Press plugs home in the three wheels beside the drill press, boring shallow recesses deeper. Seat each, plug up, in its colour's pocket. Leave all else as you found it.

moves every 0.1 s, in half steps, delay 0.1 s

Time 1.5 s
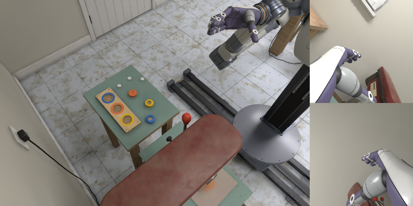C557 R553606374469494405407483532096t515488623i521606624m504606625r487607622l472604602e574692433 L627642291401498511511503599096t515512623i521394624m504394625r487393622l472396602e713716333

hold
B500497500
B500491500
B500481500
B500471500
B500462500
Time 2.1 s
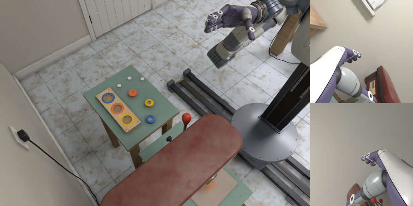C557 R552606376469494405407483532096t515488623i521606624m504606625r487607622l472604602e572692436 L625642293401498511511502599096t515512623i521394624m504394625r487393622l472396602e711716336

B500455500
B500448501
B500442501
B501438500
B501434500
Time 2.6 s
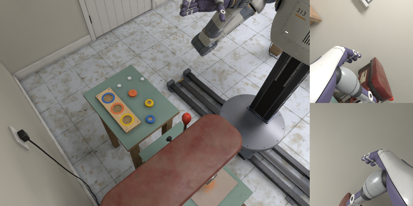C557 R533606399469494405407483532096t515488623i521606624m504606625r487607622l472604602e555692455 L606642316401498511511503599096t515512623i521394624m504394625r487393622l472396602e695716356

B500431500
B500432500
B500432500
B500434501
B500437501
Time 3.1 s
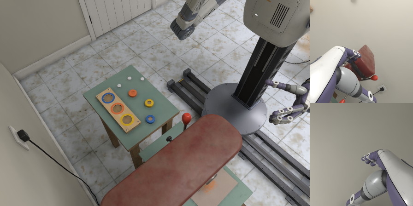C557 R509606428469494405407483532096t515488623i521606624m504606625r487607622l472604602e532692484 L582642345401498511511503599096t515512623i521394624m504394625r487393622l472396602e671716384

B500443500
B500448500
B500455500
B500462500
B500471500
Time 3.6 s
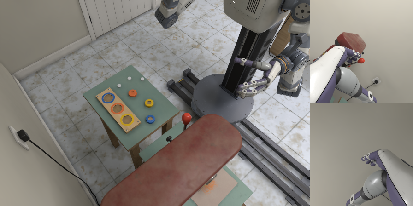C557 R492606449469494405407483531096t515488623i521606624m504606625r487607622l472604602e512692507 L565641366401498511511503599096t515512623i521394624m504394625r487393622l472396602e652716408

B500480501
B500490500
hold
hold
hold
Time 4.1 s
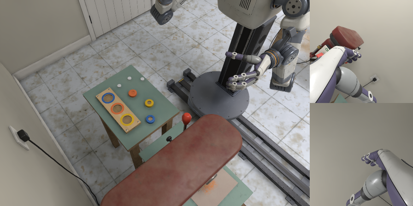C557 R486606456469494405407483531096t515488623i521606624m504606625r487607622l472604602e506692515 L559641373401498511511503599096t515512623i521394624m504394625r487393622l472396602e646716415

hold
hold
hold
hold
hold
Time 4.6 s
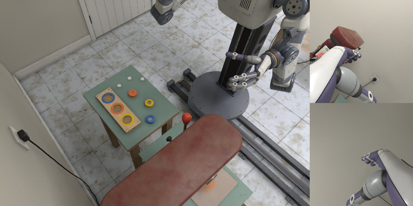C557 R486606455469494405407483531096t515488623i521606624m504606625r487607622l472604602e506692514 L560642373401498511511503599096t515512623i521394624m504394625r487393622l472396602e646716415

Lm500501500
Li498500500m500515500r500508501l500501501
Li496500500m500547485r500538496l502520507
Li495500500m501556465r502563471l505552499
Li496500500m502544453r502555450l507563472
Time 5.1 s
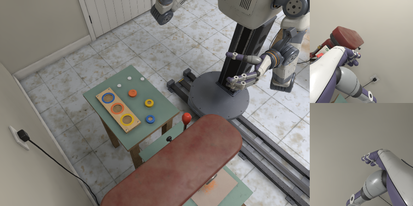C557 R486606455469494405407483531096t515488623i521606624m504606625r487607622l472604602e506692515 L560642373401498511511503599087t515512623i518395624m504426620r487417622l473407607e646716415

Lm502519463r502529451l505544452
Lr501506471l502515459
Ll500500480
Lm500500498r501499497
Lm500500499r500500498l501500498
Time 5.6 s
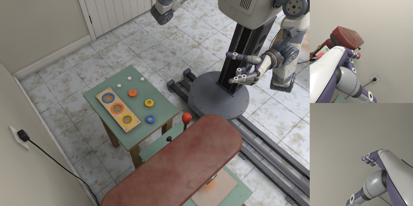C557 R486606455469494405407483531096t515488623i521606624m504606625r487607622l472604602e506692515 L560642373401498511511503599072t515512623i515395624m506456575r490460567l478461561e646716415

Ri501500500r500492501l500499501
Ri502500500m501500500r500462496l502480507
Rm502500500r502437471l505448499
Ri502500500m502500500r502445450l507437472
Rr502471450l505456452
Rr501494471l502485459
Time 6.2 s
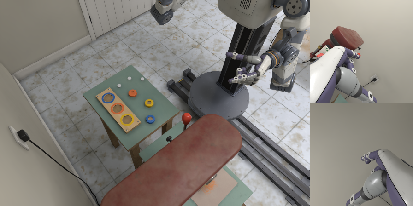C557 R486606455469494405407483531096t515488623i523605624m506606625r489546596l476554602e506692515 L560642373401498511511503599072t515512623i515395624m506456574r490460566l479461560e646716415

Rl500500480
Rr501501497
R500516484504492500500t500511501i500485501m500488500l501500498 L484514509497504495500t500489501i500516500
R501546453514480497500t500512501 L456540527493510488500t500488501i500517499
R502570430520470495500t500513501i500487500m500488500 L434562542491514480500t500487501i500515496
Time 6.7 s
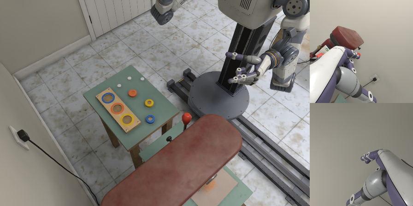C557 R486607454471495404406483530096t515490624i524602625m506604625r490540567l478539560e507693515 L559642373401499512512503599068t515510624i515398625m506456574r490460566l479461560e646716415

R504578420523466496500t500512500i500490500m500488500e511524533 L427570545490514478500t500490497i500512485
R503578418523464496500t500513500i500488500m500488500e505516534 L427572545490514478500t500489491i499505493
R503578418523464496500t500512500i500488500m500488500 L425570546490516478500t500488485i500503493
R505578419523464496500t500511500i500496500m500489500 L425568546490516478500t501489492i500502501
R505578419523466496500t500504500i500496500m500495500 L426568544490516478500t501482500i503519492m500500497r500499498l500499498
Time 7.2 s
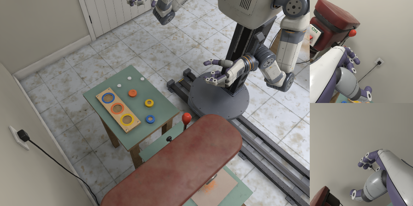C557 R488626435499515401401483498056t515511624i524580626m506584625r491541566l479539560e509698522 L541660385404518523525508596037t516489617i515418614m506456574r490460566l479461560e644717418

R503576418524466498500t500503500i500498500m500496500 L426570544490516478500t500501500i500502496m500501500r500499500l500499500
R503576418524466498500 L427570545490516478500t500499497i500501500m500501500
R503576416525466495500t501514498i499493499m500492498r500500498l500501498 L427570545490516478500t500508494i499490501m500500502r500500501l500500501
R503578416525466495500t500505499i500497499m500497499r500500499l500500499 L427568545490514478500
R505578415523464496500t500499500i500501500m500501500r499500500l500500501 L425570546489516476500t500504498i500497498e455492493
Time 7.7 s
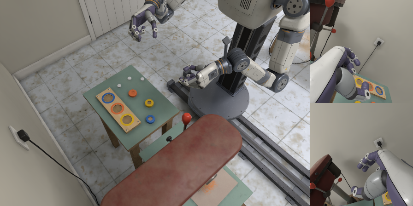C557 R490647414529534411406490466042t515518624i524575625m506576625r491541566l479539559e507696521 L522679397414538534540510591027t516483611i516423612m506457574r490459566l478460560e636717418

R505578415523464496500l500500501 L425570546489516476500e453490490
R504560434518472499500r500500501 L426568544490516478500
R501530465509486500500 L425568546490516478500e447484484
L426568548490514478500e447474470
L426568548488514479500e445466460
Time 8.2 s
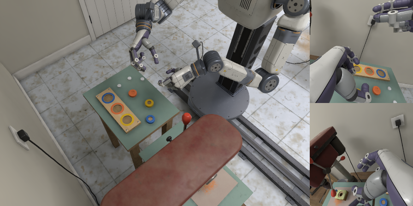C557 R492664397551546427418500443044t515518624i524576625m506576625r490541566l479539560e505690513 L503697409429557540554509583033t516486609i516420610m506456575r490459566l478460560e623714416

L425568546490516478500e439458461
L424570545490516478500e430458473
L424570545490516478500e422462495
L424572545489516476500e416466515
L423572543490514478500e415466529
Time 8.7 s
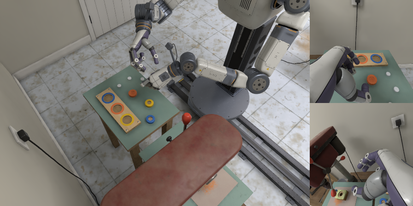C557 R492663397550546427418500443044t515517624i524576625m506576625r490541566l479539560e505689513 L485716421447573543567505575033t516486609i516420610m506456575r490459566l478460560e607705409

L423576534491512484500
L430578518494508490500e429462528
L443580500e438456512
L462564489e457460501
L483536491e479476496
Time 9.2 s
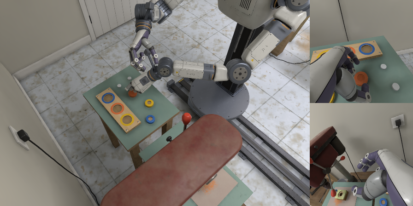C557 R492663397550546427418500443044t515517624i524576625m506576625r490541566l479539560e505689513 L467736427461582542574500568033t516486609i516420610m506456575r490459566l478460560e587695415

L496512497e493490495
hold
hold
hold
Re485486511
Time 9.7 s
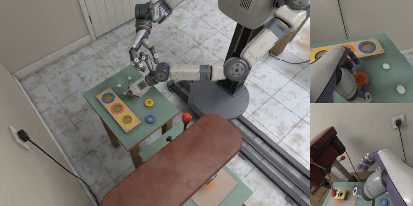C557 R492663397550546427418500443044t515517624i524576625m506576625r490541566l479539560e505689513 L465741426461582542573500568033t516486609i516420610m506456575r490459566l478460560e584692414

Re466468526
R500500500e456454536
Re456446536
Re458442535
Re462440530
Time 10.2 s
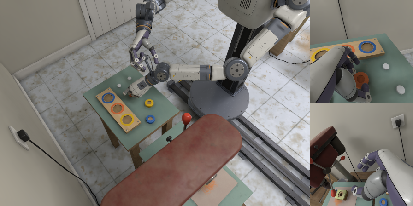C557 R492663397550546427418500443044t515517624i524576625m506576625r490541566l479539560e497681519 L465741426461582542573500568033t516486609i516420610m506456575r490459566l478460560e584692414

Re465438527
Re470438524
Re478452514
hold
hold
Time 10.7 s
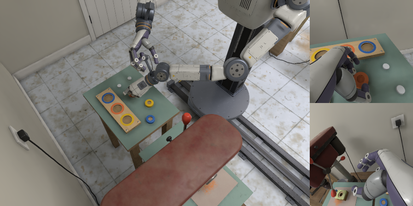C557 R492663397550546427418500443044t515517624i524576625m506576625r490541566l479539560e489667526 L465741426461582542573500568033t516486609i516420610m506456575r490459566l478460560e584692414

R500500500 L499500498
hold
hold
L500518500e496496500
L499536498e489490501
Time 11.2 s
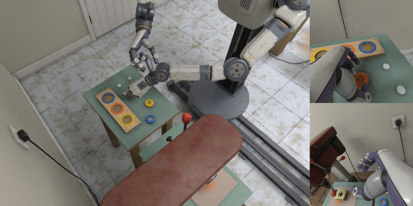C557 R492663397550546427418500443044t515517624i524576625m506576625r490541566l479539560e489666526 L465741426461582542573500568033t516486609i516420610m506456575r490459566l478460560e584692414

L499546498e489488504
L499542498e487490505
L500532500e490494506
L500520500e493494504
Le496496500
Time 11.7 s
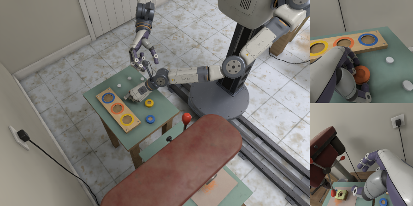C557 R492663397550546427418500443044t515517624i524576625m506576625r490541566l479539560e489666526 L465751426461582542573500568033t516486609i516420610m506457574r490459566l478460560e582690415

hold
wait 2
L500502500
L500500500t500496497i500505498
Lt500495497e499494494
hold
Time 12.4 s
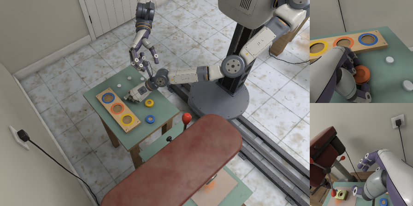C557 R492663397550546427418500443044t515517624i524576625m506576625r490541566l479539560e489666526 L465751426461582542573500568032t516486609i516421609m506457574r490459566l478460560e581689415

Lt501495499i501505499
Lt500501500i501505500
Lt500498500i500503499
Lt500493498i501507497m500500497r500500498l501500498
Lt501486497i502510496r500500497
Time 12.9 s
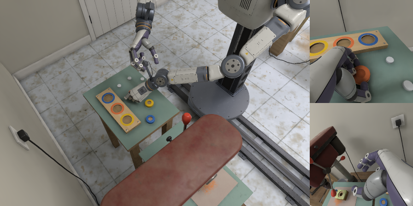C557 R492663397550546427418500443044t515517624i524576625m506576625r490541566l479539560e489666526 L465751426461582542573500568026t516483607i517427608m506456574r490459566l478460560e581688414

L500496500t501486496i502512495m500500497l501500497
L500478500i502513495m500500497r500500497e502490483
L503458501m500500497r500500497l501500498e505480468
L514450501m500500497l500500498e517482456
L531452501m500500497r500500497l500500498
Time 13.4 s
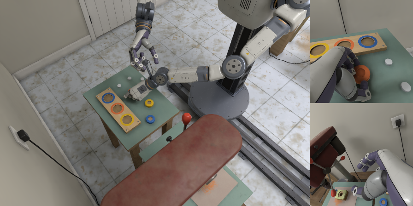C557 R492663397551546427418500443044t515517624i524576625m506576625r490541566l479539560e489666526 L465747426461582542573500568025t517481607i516426608m506456570r490460562l479460556e581686411

L556460501
L571472504m500500497r500499497l500499498
L555486504
L524496502m500500497r500499498l500499498
hold
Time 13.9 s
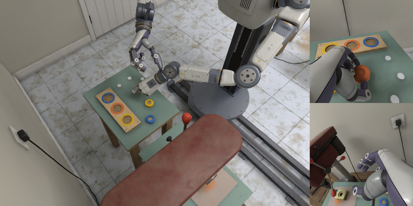C557 R493663397550546427418500443044t515517624i524576625m506576625r490541566l479539560e489666526 L477738426461582542573501568025t517481607i516426608m506456565r490459558l478459553e593688399

hold
Lm500499499r500499499l500499499
B500505500
B500517500
Lt500487496r499499499 B500532500
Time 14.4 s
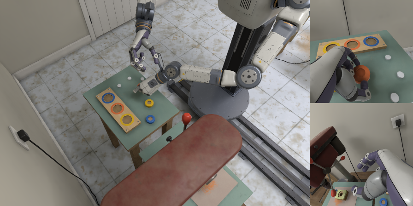C557 R492663397551546427418500443044t515517624i524576625m506576625r490541566l479539560e489666526 L478738427461582542573500568025t517481607i516426608m506456563r490458557l478459552e594688398

B500544500
B500550500
B500547500
B500537500
R494500506500500500500 B500521500
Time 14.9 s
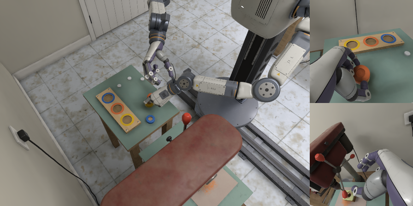C557 R508663379550547427418500443044t515517624i524576625m506576625r490541566l479539560e503666508 L493738408461582542573500568025t516481607i516426608m506455563r489457556l478458551e608688381

L496500505
hold
hold
hold
hold
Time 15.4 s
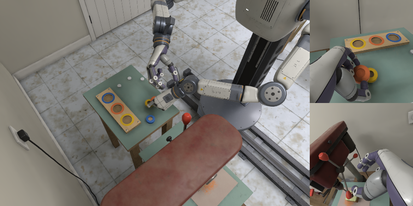C557 R509663376550546427418500443044t515517624i524576625m506576625r490541566l479539560e506666504 L495738406461582542573500568025t516481607i516426608m506455563r489457556l478458551e612688377

hold
hold
hold
L534502470502490499500
L567502440502480499500
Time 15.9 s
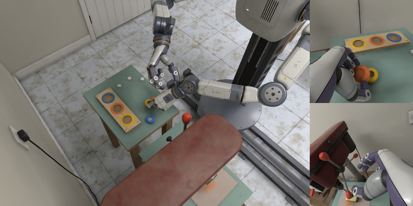C557 R510663376550547427418500443044t515517624i524576625m506576625r490541566l479539560e507666504 L495738405461582542573500568025t516481607i516426608m506455563r489457556l478458551e612688377

L588504423502474499500e588518456
L585502427502476499500e583510460
L583504426503476498500e582506463
R503506501 L582504425503476498500e581504469
R526532497499500498500 L581504423503476498500e580500471
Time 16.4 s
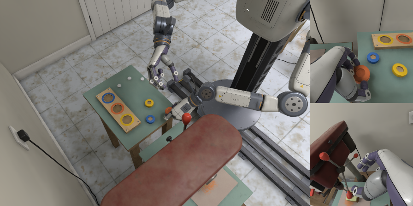C557 R510663376550547427418500443044t515517624i524576625m506576625r490541566l479539560e507666504 L515739387454582535558498581025t516481607i516426608m506455563r489457556l478458551e631692368

R552562491496498497500 L580502418503476498500e578496475
R568580490495498496500 L577504420503474498500e572492478
R569580489495498496500 L576504419502474499500e570488482
R573574482495500496500 L575504417502474499500e568486483
R577564473495500498500 L573502418503474498500e565484485
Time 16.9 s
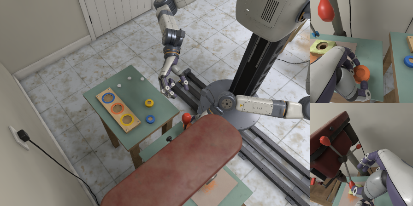C557 R520676374552544427418500442044t515517624i524576625m506576625r490541566l479539560e512677504 L533739369449581527541495591025t516481607i516426608m506455563r489457556l478458551e651691362

R581550460495498498500 L573504418503474498500e561482486
R580536446495498496500 L570502415502474499500e555478488
R580520437495498496500 L565506411502472499500
R577508429495498496500 L554508408503472498500
R574496427495500496500 L527514414503482498500
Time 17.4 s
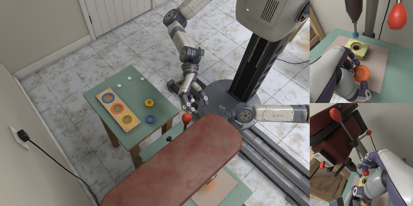C557 R542689363554539426419500441044t515517624i524576625m506576625r490541566l479539560e524692493 L553740345444581515516493598025t516481607i516426608m506455563r489457556l478458551e666686358

R571494426496500497500e554512424 L496518422
R566492429496500497500e550502426 L466522432
R558492431496500497500 L454522443
R547496437e539488439 L465516467
R538496445e521474447 L486510487
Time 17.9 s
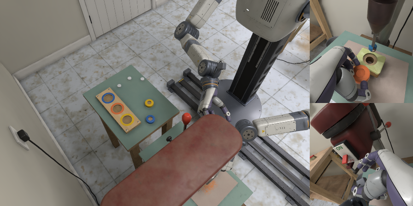C557 R559688346556535425420500440044t515517624i524576625m506576625r490541566l479539560e538695474 L552744327443581512508491599025t516481607i516426608m506455563r489457556l478458551e661686358

R521496468
R508498489
R498500501500500500500
hold
hold
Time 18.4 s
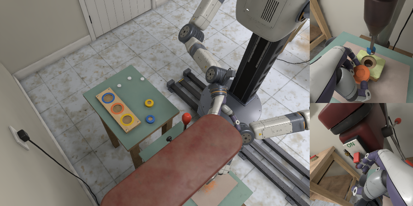C557 R565687337556534425420500440044t515517624i524576625m506576625r490541566l479539560e541691466 L550746324443582512508491599025t516481607i516426608m506455563r489457556l478458551e658686358

L502500499500498500500
L498500497
L481504486
L462506469
L451508461e440494499
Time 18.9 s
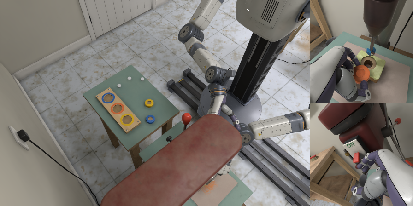C557 R565687337556534425420500440044t515517624i524576625m506576625r490541566l479539560e541691467 L548747323443582511507491599025t516481607i516426608m506455563r489457556l478458551e657687358

L453508462
L470510475
L490510490
L500508496
L500506496497500499500
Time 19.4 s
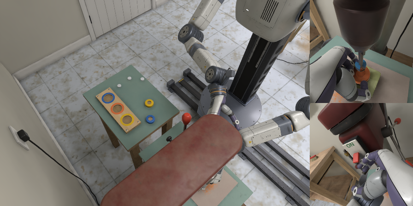C557 R565687337556534425420500440044t515517624i524576625m506576625r490541566l479539560e541691467 L539749315443582512507491599025t516481607i516426608m506455563r489457556l478458551e645686359

L501508497491500500500
L501510502485500502500
L500512504488500502500t500487495i502513496
L499512503491500500500
hold
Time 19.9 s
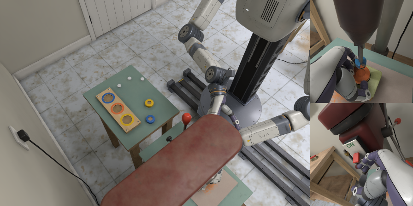C557 R565687337556534425420500440044t515517624i524576625m506576625r490541566l479539560e540691467 L540751315443582506508498600025t516481607i516426608m506455563r489457556l478458551e645688361

hold
hold
hold
R499488498e491488496 L501502502
R499478498e483478494 L501500502
R501470497e480472493
